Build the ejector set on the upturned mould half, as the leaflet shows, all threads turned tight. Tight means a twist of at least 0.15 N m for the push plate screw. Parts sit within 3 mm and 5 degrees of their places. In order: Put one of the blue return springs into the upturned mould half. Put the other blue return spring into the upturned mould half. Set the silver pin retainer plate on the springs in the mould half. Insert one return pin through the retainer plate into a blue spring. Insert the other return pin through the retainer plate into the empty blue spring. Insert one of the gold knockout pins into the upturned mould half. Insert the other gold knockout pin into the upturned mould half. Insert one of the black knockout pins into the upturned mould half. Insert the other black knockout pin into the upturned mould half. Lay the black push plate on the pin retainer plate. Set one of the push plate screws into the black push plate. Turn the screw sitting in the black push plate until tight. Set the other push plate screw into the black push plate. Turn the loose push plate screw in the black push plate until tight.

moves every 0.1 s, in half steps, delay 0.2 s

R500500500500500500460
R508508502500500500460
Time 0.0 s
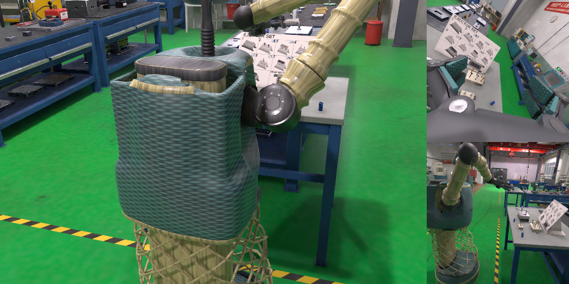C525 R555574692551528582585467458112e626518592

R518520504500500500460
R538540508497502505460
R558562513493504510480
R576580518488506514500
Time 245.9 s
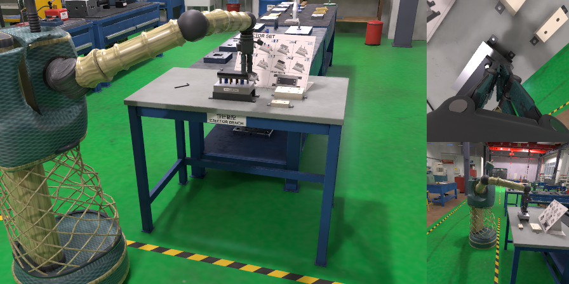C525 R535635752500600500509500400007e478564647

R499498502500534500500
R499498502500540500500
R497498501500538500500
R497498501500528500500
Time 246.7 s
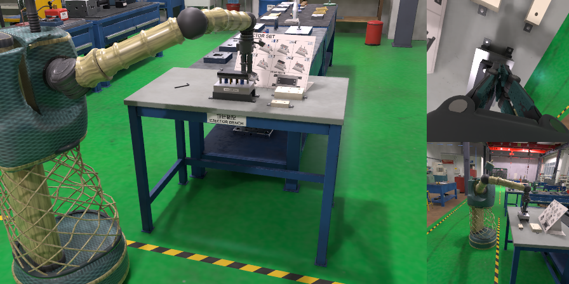C525 R535635752500600500473500404004e477562648

R497498501500516500500
R497498501500524500500
R499498502500534500500
R499498502500540500500
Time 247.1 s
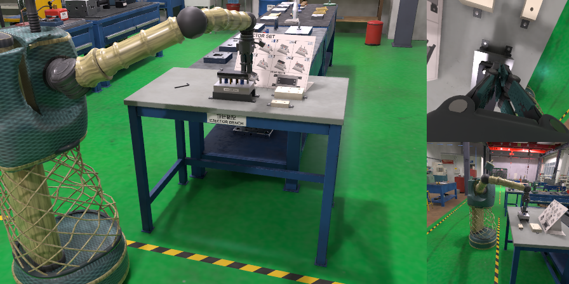C525 R535635752500600500459500409004e477561648

R497498501500542500500
R498498499500542500500
R498498499500538500500
R499498502500522500500
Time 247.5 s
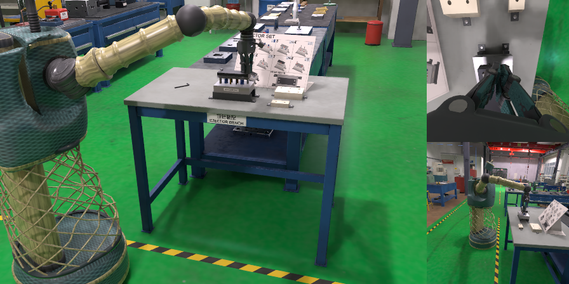C525 R535635752500600500437500423005e476559649

hold
hold
R499498502500480500500
R497498501500462500500
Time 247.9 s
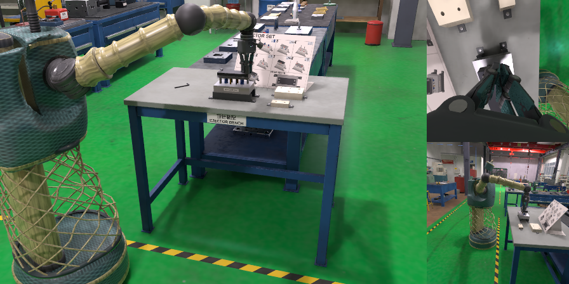C525 R535635752500600500427500431005e476558650

R497498501500472500500
hold
hold
R497498501500500500510
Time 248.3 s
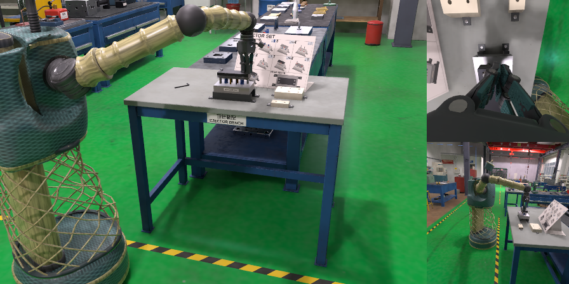C525 R535635752500600500441500419004e476559649

R498496499500500500507
hold
R499498502
hold
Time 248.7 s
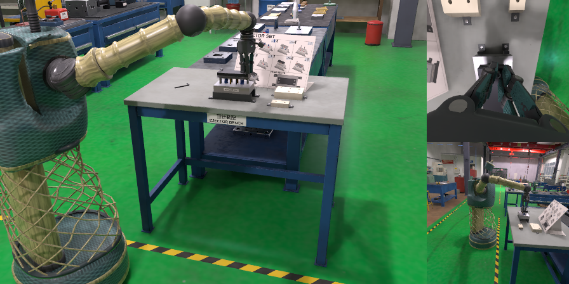C525 R535634752500600500441500419013e476559649

hold
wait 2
R498490499
R498482499
R497478501
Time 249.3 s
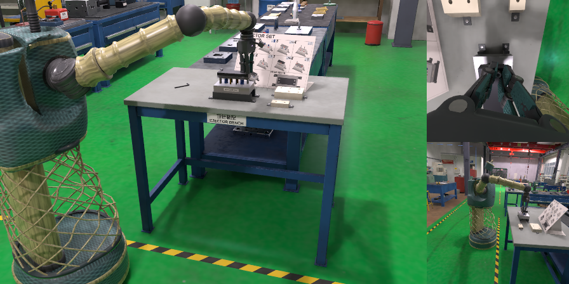C525 R535634752500600500441500419013e476559649

R499480502
R499488502
hold
hold
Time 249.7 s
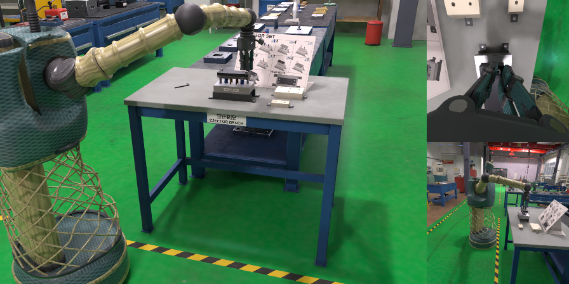C525 R535630752500600500441500419013e475558649

R497484501500500500540
R498466499502500496540
R494444495507500486540
R487430489516500472540e482468428
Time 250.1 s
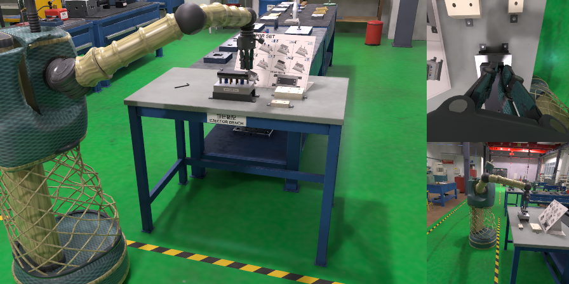C525 R535628752500600500441500419021e475556648

R478418476523500458537e472464390
R468416466528500449500e464468366
R462424463529500450500e462480370
R463438466526498457500
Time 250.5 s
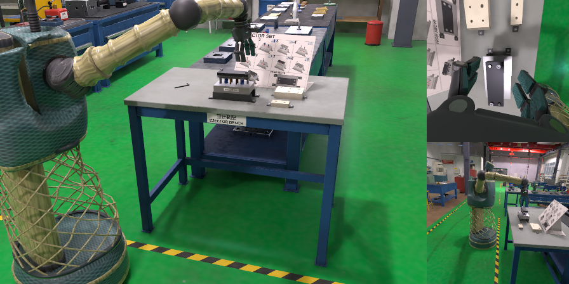C525 R533615749520597511443520420087e471551635

R472458475516500472500
R481472484508500488500
R490486493502500496500
hold
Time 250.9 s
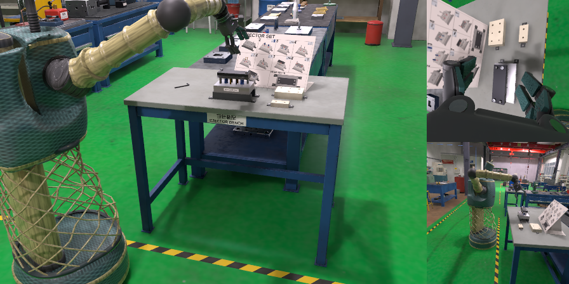C525 R525601742549582528455552427090e464548609

hold
hold
hold
hold
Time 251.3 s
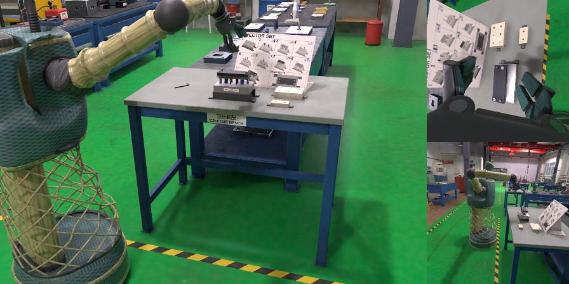C525 R525600741550582529455553428090e463548609

hold
hold
hold
hold
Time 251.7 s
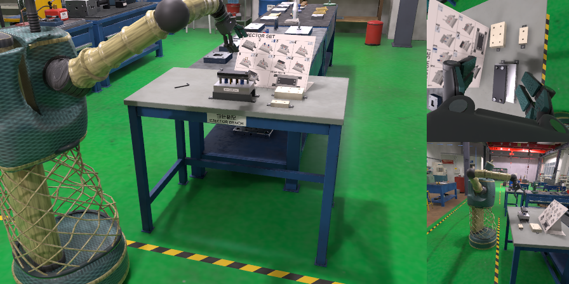C525 R525600741550582529455552427090e463548609

hold
hold
hold
hold
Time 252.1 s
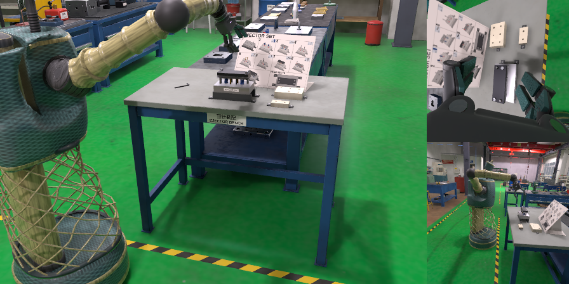C525 R525600741550582529455552427090e463548609

done
